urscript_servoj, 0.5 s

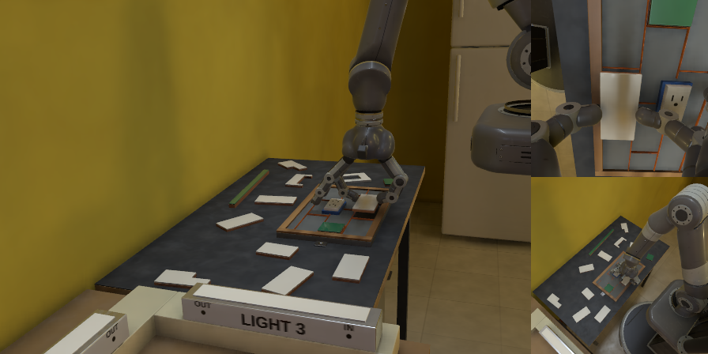R joints 4 25 8 142 -22 15 11, 391 21 40, 1 -1 -100, 100 10 1, 39, tips 0 -33 158, 30 110 167, 0 30 160, -30 110 168. Torso joints 821. Base. Camera 50 1175 462, 44 -85 -29, -89 -45 -5
servoj([0.0712, 0.4414, 0.1464, 2.4738, -0.3770, 0.2634, 0.1999])
rq_move(189)
set_thumb([0.000, -0.033, 0.158])
set_index([0.030, 0.110, 0.167])
set_middle([0.000, 0.030, 0.160])
set_ring([-0.030, 0.110, 0.168])
set_torso([0.821])
set_base([0.000, 0.000, 0.0000])

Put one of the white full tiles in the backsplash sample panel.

servoj([0.0453, 0.4845, 0.1153, 2.4659, -0.3824, 0.2203, 0.2235])
rq_move(214)
set_thumb([0.000, -0.031, 0.157])
set_middle([0.000, 0.026, 0.159])
set_base([0.000, 0.000, -0.0001])
